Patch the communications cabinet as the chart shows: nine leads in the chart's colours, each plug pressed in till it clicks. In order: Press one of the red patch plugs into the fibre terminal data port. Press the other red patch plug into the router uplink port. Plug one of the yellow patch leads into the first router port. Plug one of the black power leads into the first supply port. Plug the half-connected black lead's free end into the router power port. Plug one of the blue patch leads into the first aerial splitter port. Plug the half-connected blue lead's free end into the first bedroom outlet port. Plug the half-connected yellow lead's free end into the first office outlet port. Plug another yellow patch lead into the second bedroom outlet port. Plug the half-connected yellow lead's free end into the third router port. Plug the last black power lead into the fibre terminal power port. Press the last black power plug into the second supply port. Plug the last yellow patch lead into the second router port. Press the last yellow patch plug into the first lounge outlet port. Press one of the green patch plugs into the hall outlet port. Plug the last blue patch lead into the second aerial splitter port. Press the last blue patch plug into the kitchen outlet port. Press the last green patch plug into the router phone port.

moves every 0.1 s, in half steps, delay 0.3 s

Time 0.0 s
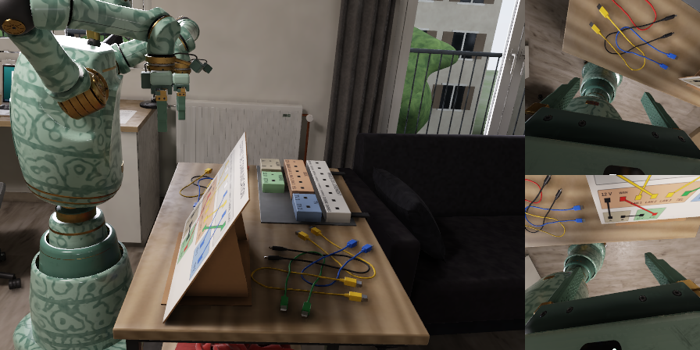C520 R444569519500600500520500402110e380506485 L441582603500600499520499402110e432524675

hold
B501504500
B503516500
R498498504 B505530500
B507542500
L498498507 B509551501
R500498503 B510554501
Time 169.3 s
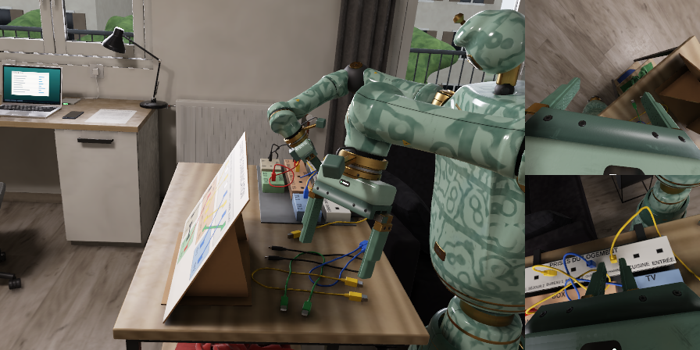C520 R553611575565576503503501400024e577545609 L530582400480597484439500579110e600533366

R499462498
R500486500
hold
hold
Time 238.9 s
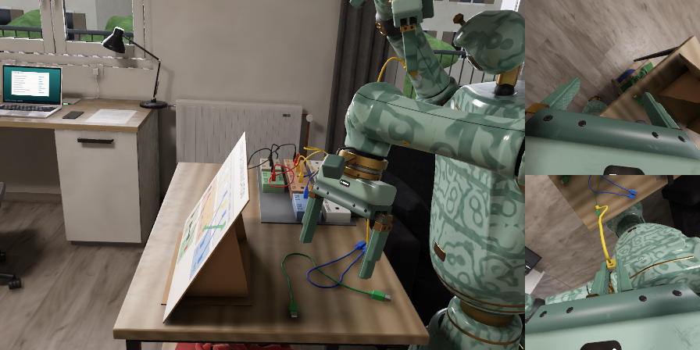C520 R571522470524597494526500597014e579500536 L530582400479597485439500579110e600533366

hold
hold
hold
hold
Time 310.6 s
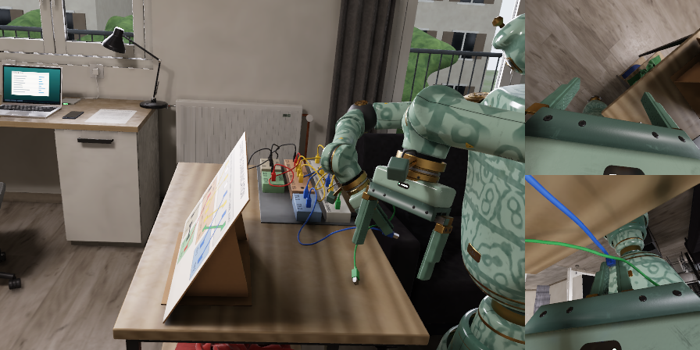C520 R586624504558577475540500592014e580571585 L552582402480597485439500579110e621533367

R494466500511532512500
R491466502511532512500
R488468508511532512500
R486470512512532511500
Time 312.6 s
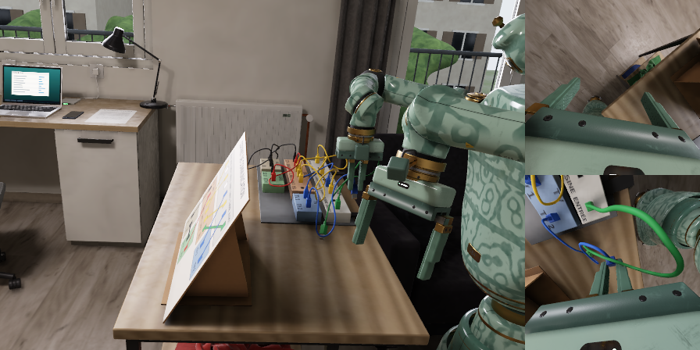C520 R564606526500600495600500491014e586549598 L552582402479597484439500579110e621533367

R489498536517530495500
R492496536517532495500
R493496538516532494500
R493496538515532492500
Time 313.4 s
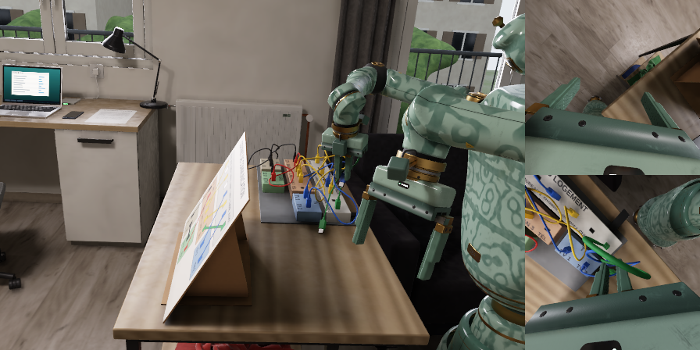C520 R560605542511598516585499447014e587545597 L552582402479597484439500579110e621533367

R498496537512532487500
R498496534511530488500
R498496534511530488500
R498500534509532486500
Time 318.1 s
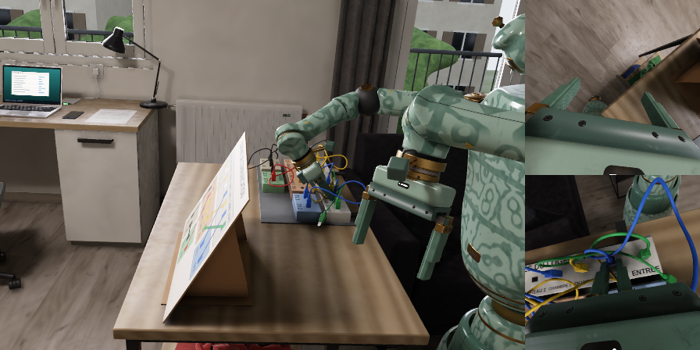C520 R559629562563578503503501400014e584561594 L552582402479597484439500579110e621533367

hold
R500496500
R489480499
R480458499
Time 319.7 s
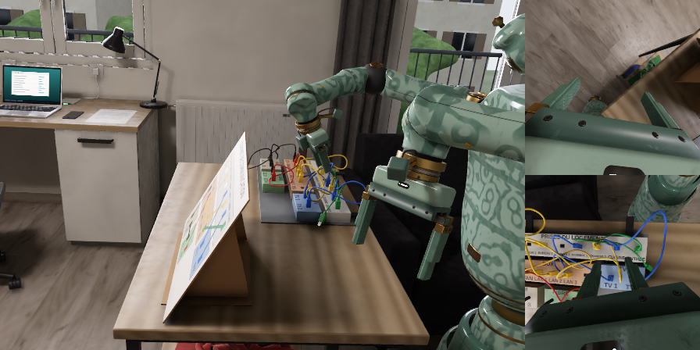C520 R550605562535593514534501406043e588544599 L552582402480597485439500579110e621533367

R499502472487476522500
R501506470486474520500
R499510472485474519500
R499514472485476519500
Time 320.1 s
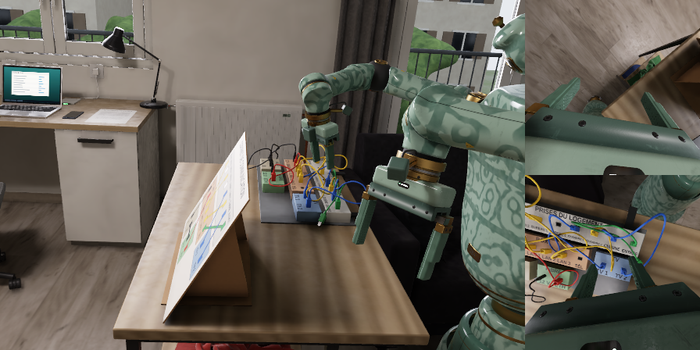C520 R549602557516598511552501415056e591545603 L552582402480597485439500579110e621533367

R500514473483476517500
R502514472482474516500
R502514472480474517500
R501514470480474517500
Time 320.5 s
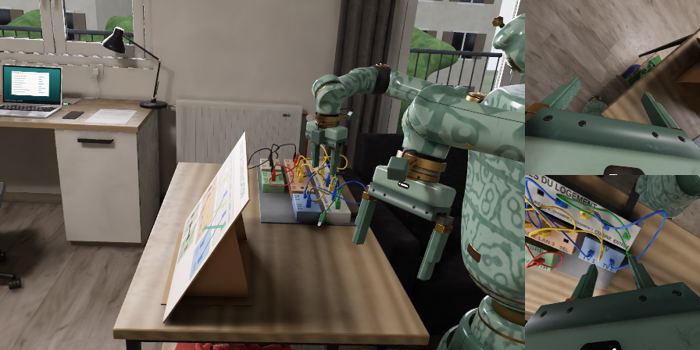C520 R548605550501600501568501427056e594549607 L552582402480597485439500579110e621533367

R502512472481476514500
R502514472481476511500
R504516468484480509500
R505516469487488506500
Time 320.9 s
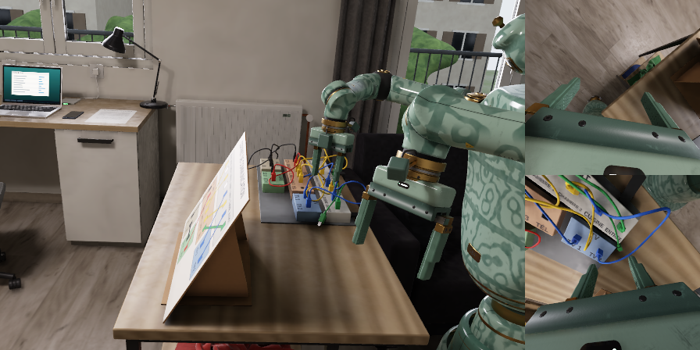C520 R549609543490599486582500442056e597554611 L552582402479597485439500579110e621533367

R504510480493494504500
hold
hold
hold
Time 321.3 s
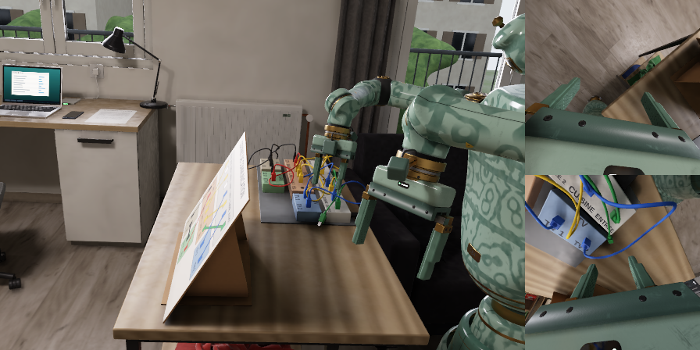C520 R549612537487596474588500453056e598558611 L552582402479597485439500579110e621533367

R503496516507498496480
R506496532513496494466
R509500537516494494500
R512508538516494494500
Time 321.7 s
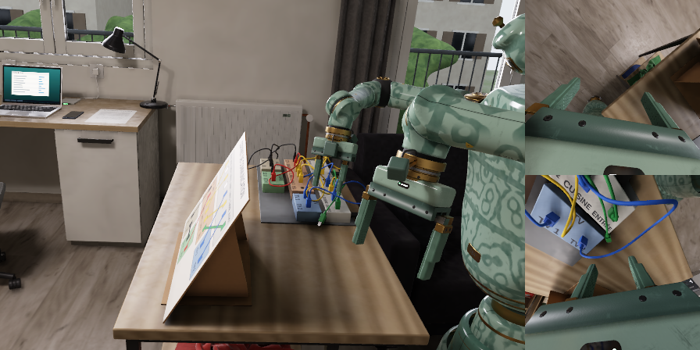C520 R549612538487596476589500454038e598557611 L552582402479597484439500579110e621533367

R509520529515494492500
R505532514513494494500
R500538497512492495500
R494538481510492496500
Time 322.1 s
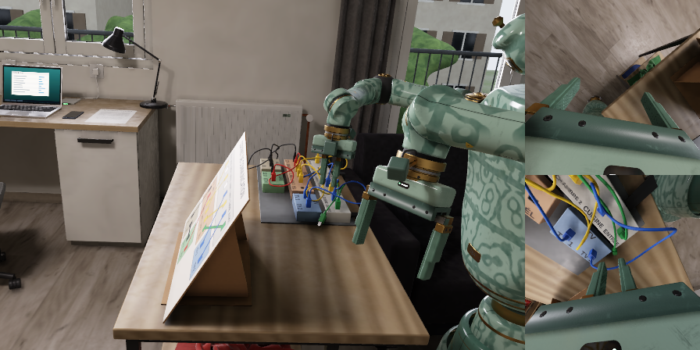C520 R551614546493599486591500458022e598555612 L552582402479597484439500579110e621533367

R488538465507496496500
R485536455504500499500
R487536458
R488536465
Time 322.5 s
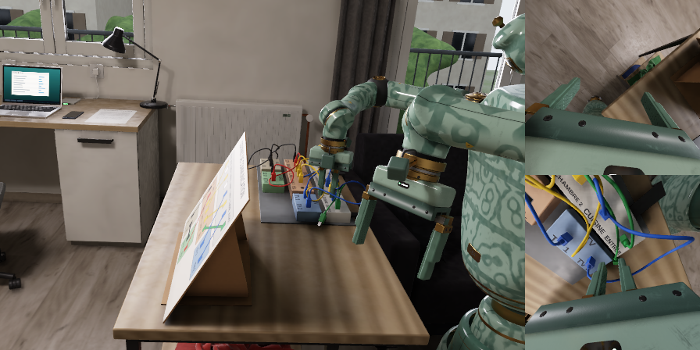C520 R550623542497600494593500462022e592558605 L552582402479597484439500579110e621533367

R494534481
R499532493500500500500
R500528500
R500524500
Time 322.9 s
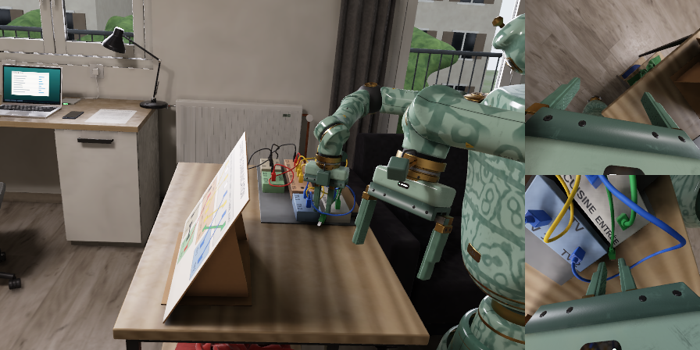C520 R547631535497600495593501462022e586562599 L552582402479597484439500579110e621533367

R500518500
R500512500
R503508500
hold
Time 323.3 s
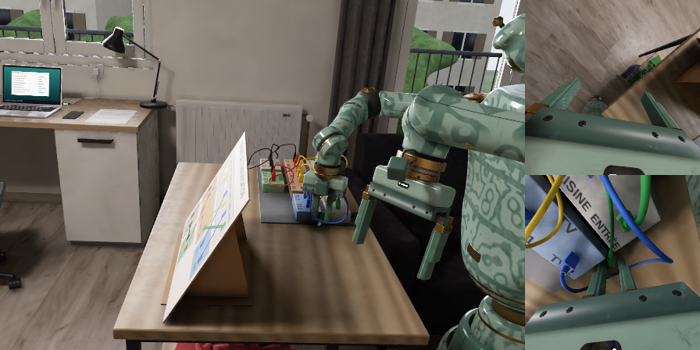C520 R547636535497600495593501462022e586565598 L552582402479597484439500579110e621533367

hold
R500498500500500500490
R500498500500500500490
R500498500500500500493
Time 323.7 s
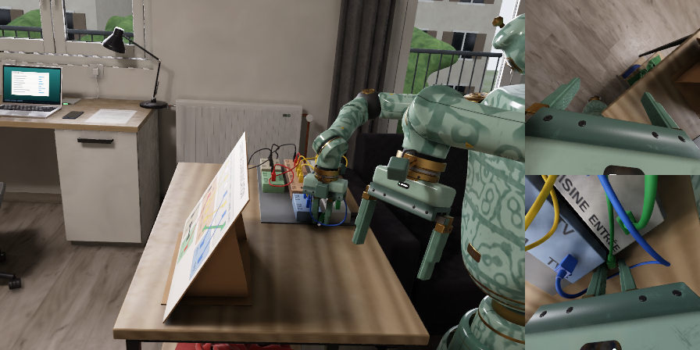C520 R547638535497600495593501462022e586565598 L552582402479597484439500579110e621533367

R498498501500500500493
R498500501500500500493
R496498501498500501494
R497498500498498501494
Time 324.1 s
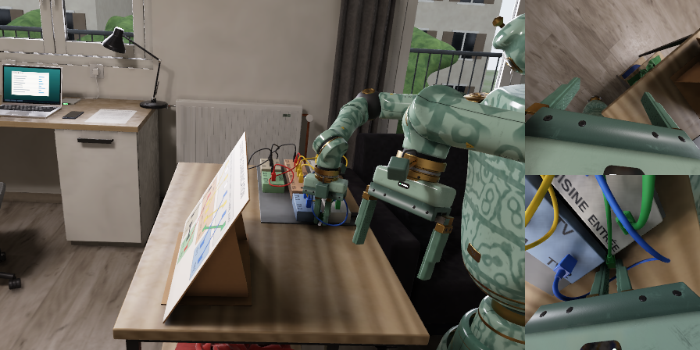C520 R548638535498600495592500462012e586565598 L552582402479597485439500579110e621533367

R495498494497496503494
R492496488491494505500
R490496482487490506500
R492498478484488506500
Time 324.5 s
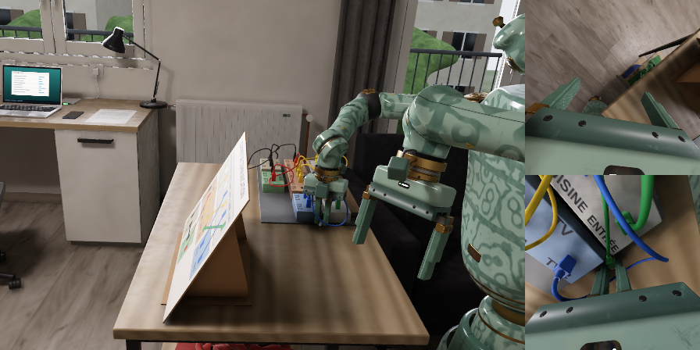C520 R548638534497600493593500463012e586566598 L552582402479597484439500579110e621533367

R494500478484490506500
R497502481486492505510
R498502489493496504509
R499500496
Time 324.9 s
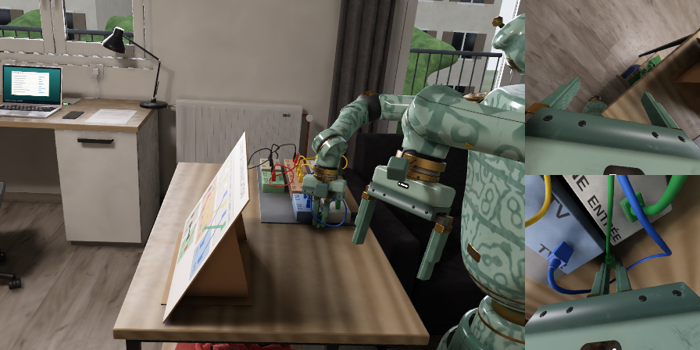C520 R546637530494598482595500470012e588568599 L552582402479597485439500579110e621533367

hold
R501498502497500500500
R502498506496500501500
R504498510491500502500
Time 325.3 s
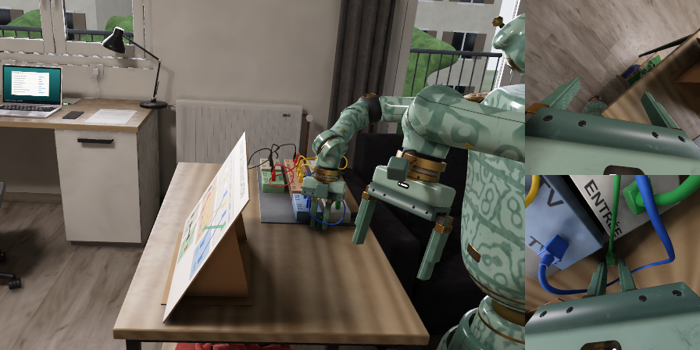C520 R545638528493597479596501472021e588569600 L552582402479597484439500579110e621533367

R505496512490500504500
R505496512490500504500
R502496511489500502500
R504498510489500502500
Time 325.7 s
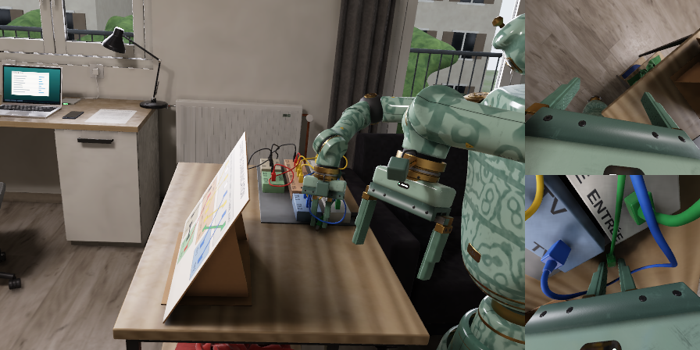C520 R546637530492596474596501472021e590569602 L552582402479597485439500579110e621533367

R504500507
hold
hold
hold
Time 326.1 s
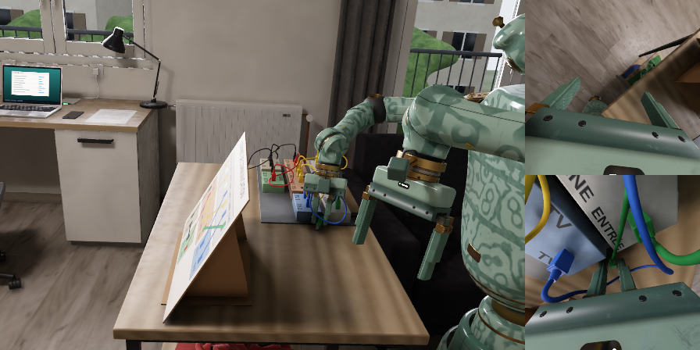C520 R547637532490594467596501472021e595571607 L552582402479597485439500579110e621533366

R501500504496506501500
R504500507494510502479
R504500507496508501500
R503500503
hold
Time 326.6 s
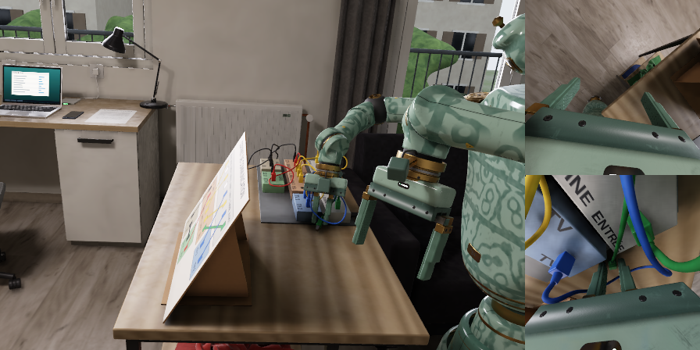C520 R547637532488593466595501469020e596571609 L552583401479597485439500579110e621533367

hold
hold
R503480503502498499500
R504458507506498498500
R505444514514496495500
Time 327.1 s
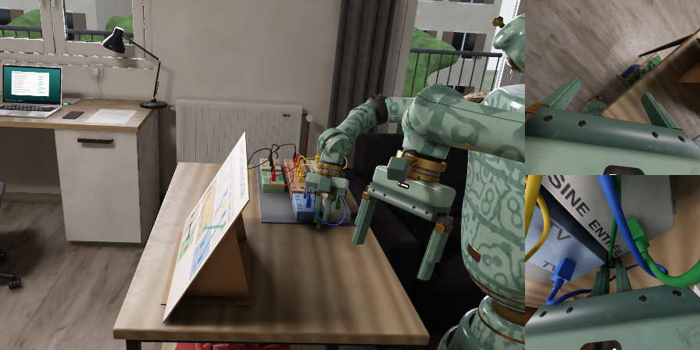C520 R547637533487593465594501467012e597571609 L552582402479597485439500579110e621533367

R507436520525490492500
R507434529530488489500
R505436536532488491500
R501440544532488491500
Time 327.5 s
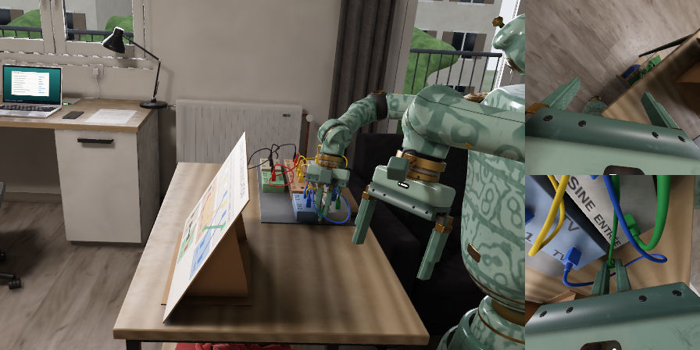C520 R548627535490596472595501469012e595564608 L552582402479597484439500579110e621533367

R498444549532490491500
R495452558533490492500
R489460566534488494500
R484472573534488494500
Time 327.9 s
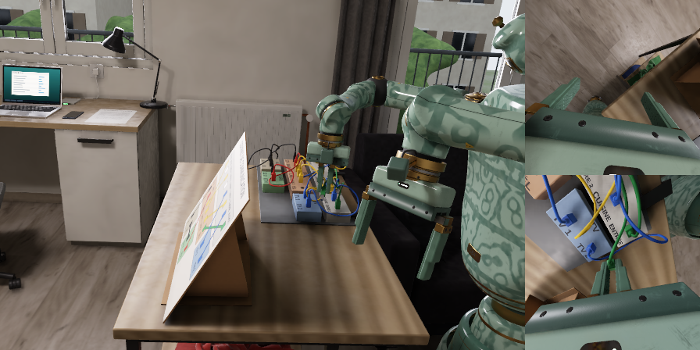C520 R548614544498600494598501478012e592552605 L552582402479597484439500579110e621533367

R480484574534488494500
R478490575533488495500
R478492575534488497500
R478498578534488499500
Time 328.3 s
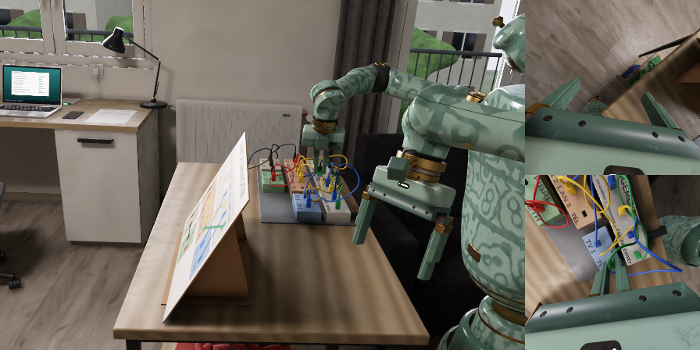C520 R546607557502599516599500485012e591545603 L552582402479597484439500579110e621533367

R478508575534490499500
R485528559534490499500
R492548542534488499500
R500558524527490500500
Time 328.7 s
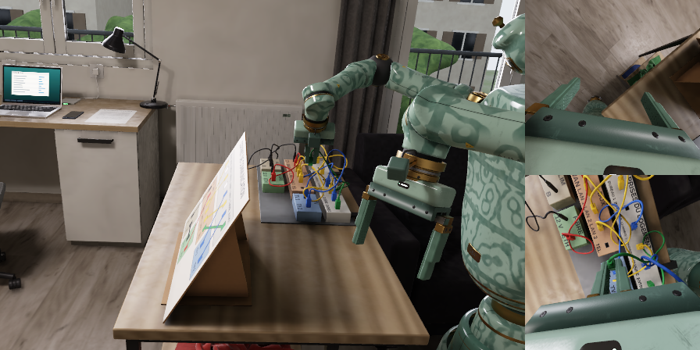C520 R540605576502590543600500495012e590539600 L552582402479597484439500579110e621533367

R505556509518492500500
R505548503511496501500
R504536502
R503518500
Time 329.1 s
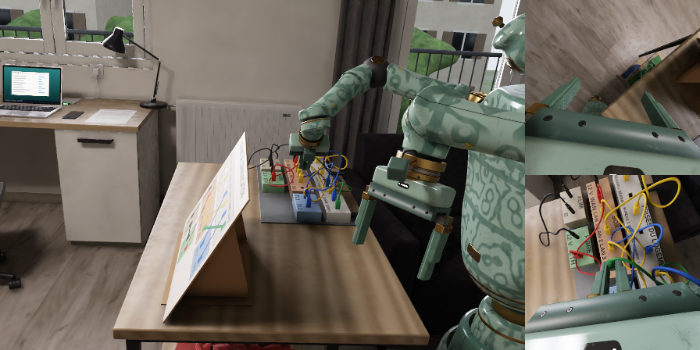C520 R539616583499579562600500502012e586543595 L552583402480597484439500579110e621533367

hold
hold
hold
R499504498504500499500
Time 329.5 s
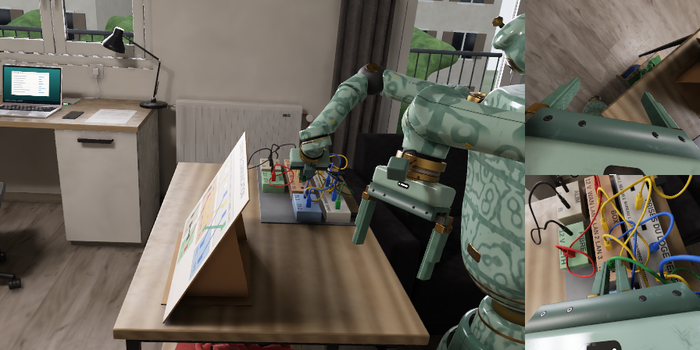C520 R539622584498577564600500503012e585546594 L552582402479597484439500579110e621533367

R497508497508500501500
R497508497
R499506498
R501506502
